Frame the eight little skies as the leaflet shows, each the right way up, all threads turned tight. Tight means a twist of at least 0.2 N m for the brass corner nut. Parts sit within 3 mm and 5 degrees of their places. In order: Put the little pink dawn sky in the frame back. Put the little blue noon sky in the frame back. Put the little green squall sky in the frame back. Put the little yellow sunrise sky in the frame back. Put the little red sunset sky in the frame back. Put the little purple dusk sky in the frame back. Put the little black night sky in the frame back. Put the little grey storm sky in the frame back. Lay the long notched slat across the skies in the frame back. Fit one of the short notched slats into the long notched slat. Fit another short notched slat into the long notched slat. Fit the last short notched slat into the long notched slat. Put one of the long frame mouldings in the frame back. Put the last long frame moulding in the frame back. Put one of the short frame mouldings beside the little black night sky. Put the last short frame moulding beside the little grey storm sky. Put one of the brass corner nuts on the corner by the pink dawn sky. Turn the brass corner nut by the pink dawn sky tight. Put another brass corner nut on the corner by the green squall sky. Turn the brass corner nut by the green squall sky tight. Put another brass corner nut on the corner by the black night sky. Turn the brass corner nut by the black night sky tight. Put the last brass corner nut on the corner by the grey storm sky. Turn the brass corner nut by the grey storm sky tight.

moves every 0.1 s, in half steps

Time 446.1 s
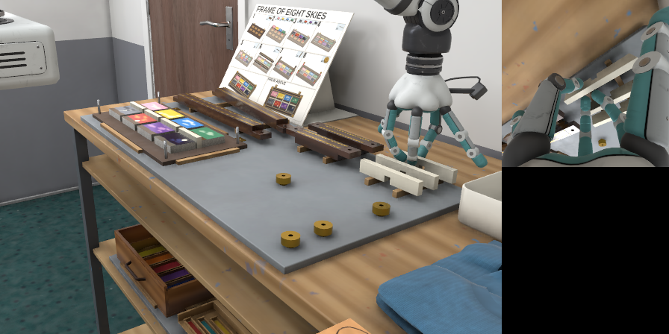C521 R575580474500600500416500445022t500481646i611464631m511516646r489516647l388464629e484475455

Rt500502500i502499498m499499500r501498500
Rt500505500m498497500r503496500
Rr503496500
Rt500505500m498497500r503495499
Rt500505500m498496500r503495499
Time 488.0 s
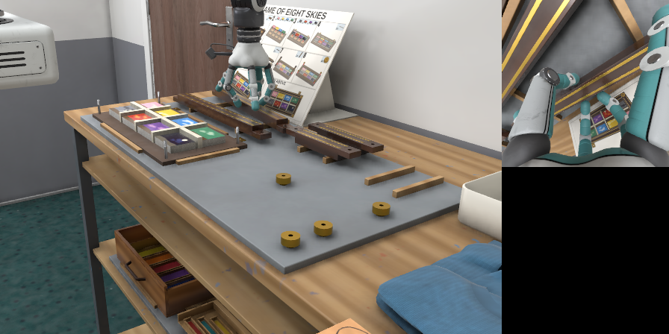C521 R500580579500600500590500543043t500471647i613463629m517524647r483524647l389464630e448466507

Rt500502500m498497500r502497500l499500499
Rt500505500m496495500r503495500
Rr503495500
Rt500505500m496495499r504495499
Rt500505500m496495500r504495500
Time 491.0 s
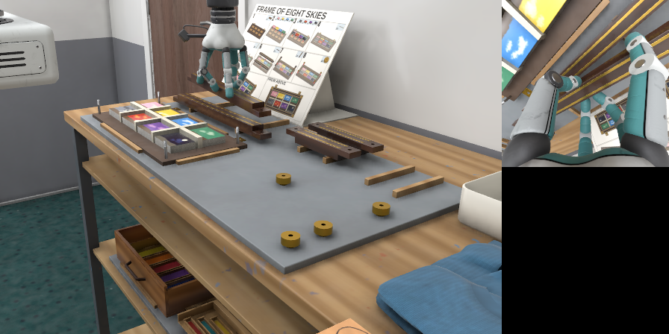C521 R482567566501600500589499545028t500476646i589471645m512517646r488517646l405469643e438441499

R392488423499498501500
R393496421499496501500
R392498423499496501500
R392496423499494501500
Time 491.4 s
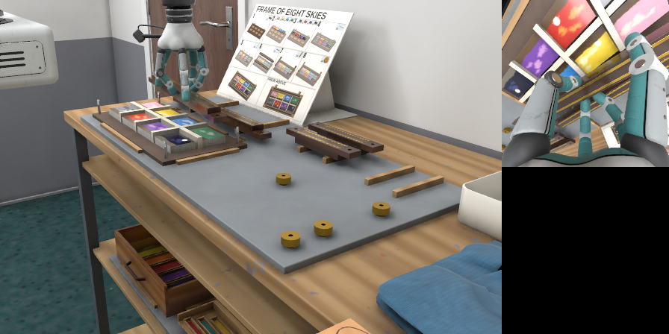C521 R459566550501600500588499547028t500476647i589471645m512517646r488517646l405469643e427427490

R393496421499492501500
R403502428500490500500m498489495r502489495
R415508439500490500500
R440512456499492501500
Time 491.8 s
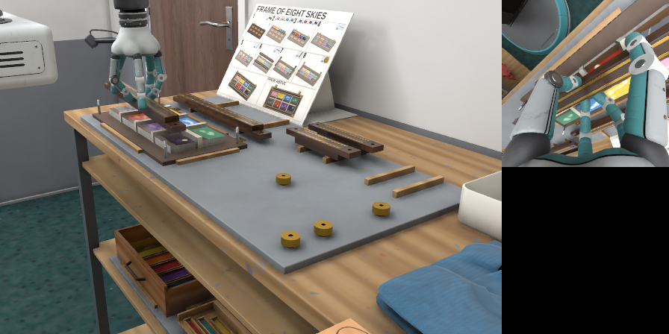C521 R438567536501600500585499553028t500476647i589471645m512517646r488517646l405469643e417419484

R466516475499494501500
R488512489
hold
hold
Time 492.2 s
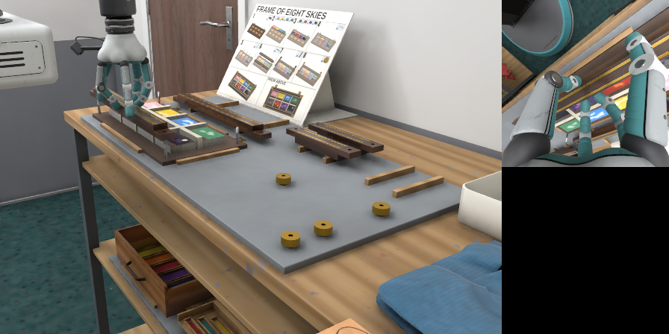C521 R433570532501600500583499556028t500476647i589471645m512517646r488517646l405469643e416419484

hold
Rm499488496r501489495
hold
hold
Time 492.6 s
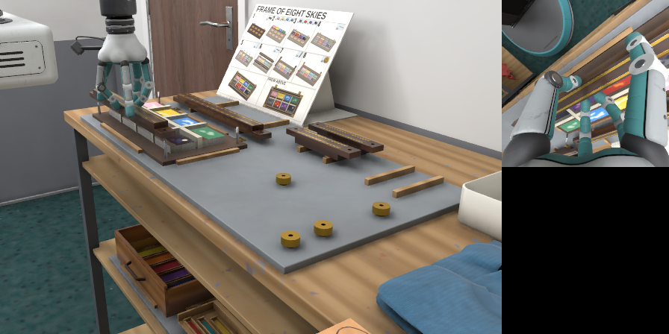C521 R433570532501600500583500555028t500476647i589471645m512517647r488517646l405469643e416419484

R499498499
hold
R500498497
hold
R500498497
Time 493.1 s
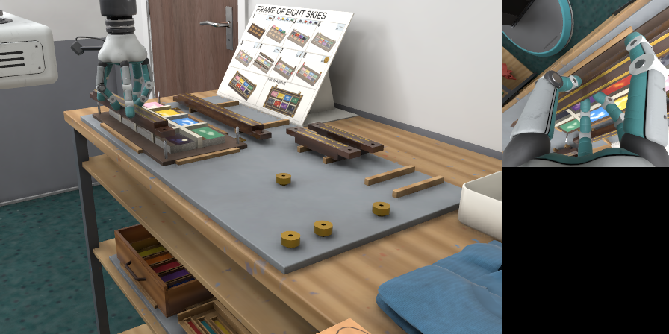C521 R433570533501600500583500555028t500476647i589471645m512517647r488517646l405469643e416419485

R500498497501500501500
R500502497
R501506496503500500500
R500506497
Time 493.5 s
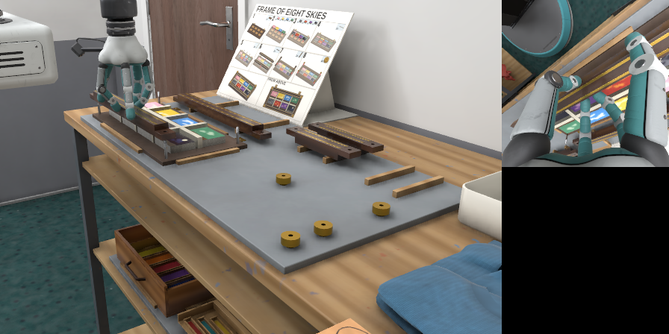C521 R433571533500600501583499555028t500476647i589471645m512517647r488517646l405469643e416419485

R500506497
R501504499r500489496
R501502499
R500500497
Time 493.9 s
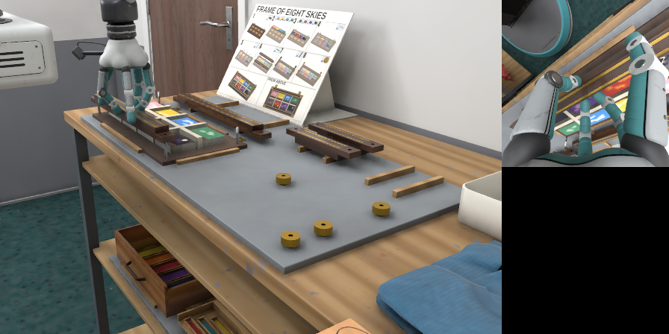C521 R434573533500600501583499555028t500476647i589471645m512517647r488517646l405469643e417420486

R498500496
R496500496
R496502496
R500504497
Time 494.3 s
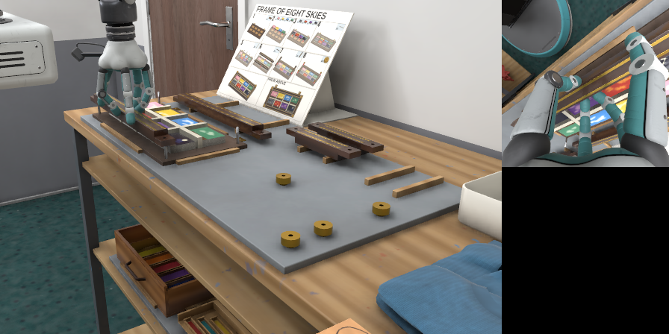C521 R433573532500600501583499555028t500476647i589471645m512517647r487517646l405469643e417420487

R503506497
R501506499
R500506497
hold
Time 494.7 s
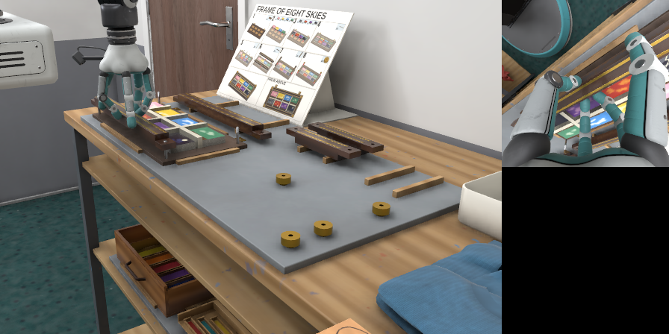C521 R434575532500600501583499555028t500476647i589471645m512517647r487517646l405469643e417422488

R501500496
hold
R500500500
hold
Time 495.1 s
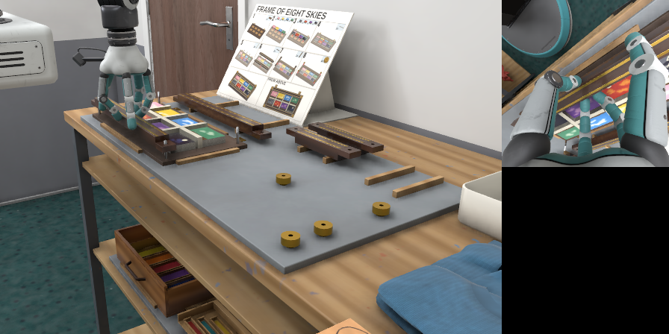C521 R434576532500600501583499555028t500476647i589471645m512516647r487516646l405469643e418422489

R497498500
Rt500515492m500489495r499490496
R497498497
R498500496
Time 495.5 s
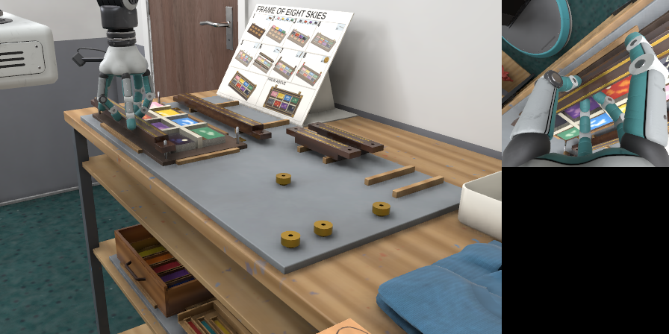C521 R433576533500600501583499555028t500476647i589471645m512516646r487516646l405469643e418422489

R500502494
R501504496
R500506497
R500508497
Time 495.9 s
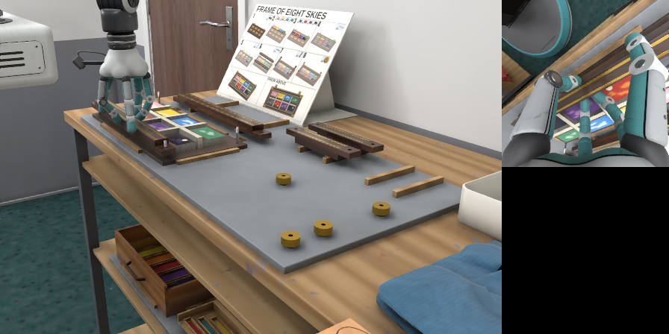C521 R433578532500600501583499555028t500476647i589471645m512516646r487516646l405469643e418423490

R498506496
R498506496
R497510494
R500496497500500500500t500516492m501490497
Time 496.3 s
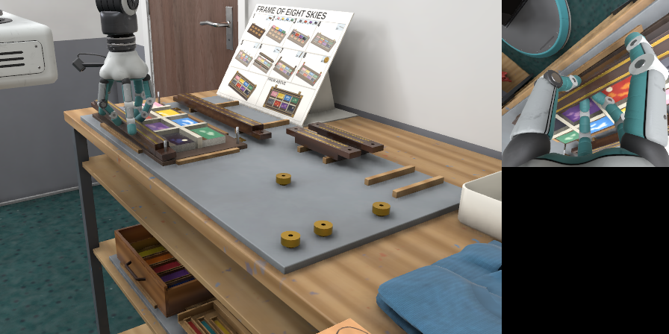C521 R433578532501600502583498555027t500475647i589471645m512516645r487516646l405469643e418424491

R498496496499500501500
hold
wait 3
Rt500514493m501491497r501493497l496498497
R498496496t500506498m500496499r500497499l498499499
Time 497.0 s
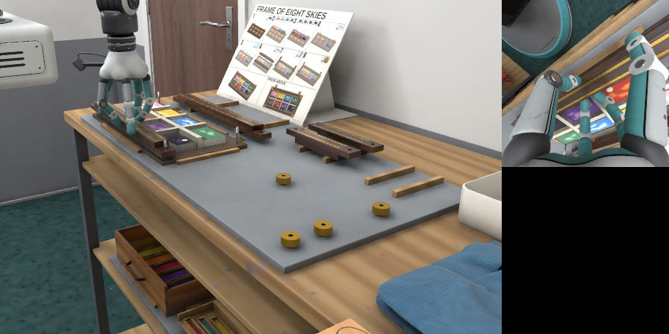C521 R433578532500600501583499555028t500475647i589471645m513516646r487516646l405469643e418423490

Rt500499500m500501500r499500500l499500500
Rr499500500
Rm501500500r499500500
Rt500500499m501500500r499500500
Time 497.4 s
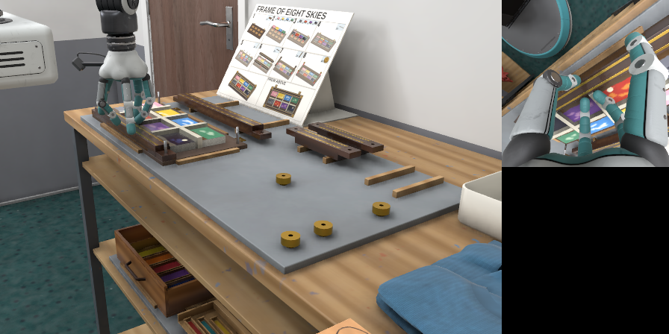C521 R433578532500600501583499555030t500474647i589471645m513517646r486517646l406470644e418423490

Rt500497500i508497496m503504500r497504500l493498495
Ri516495491m504505500r497505500l491497494
Ri514495492m503505500r497505500l487495490
Ri513496491l489496492
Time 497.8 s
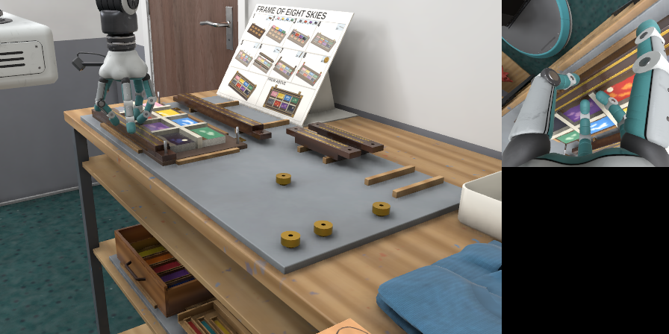C521 R433578532500600501583499555039t500471647i603467637m516522646r483522646l399467639e418423490

Ri510497492l488496490
Ri508497493l490497491
Ri506498495l493498494
R500494497
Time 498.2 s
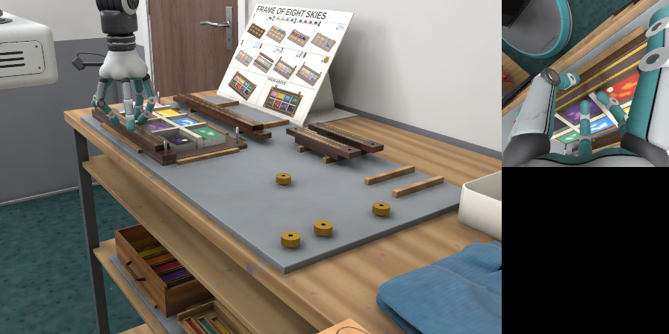C521 R433578532500600501583499555041t500471647i612463630m516523647r483523646l390464632e418423490

R500490497l496499496
R500488497
R500488497
R500490497l497499497
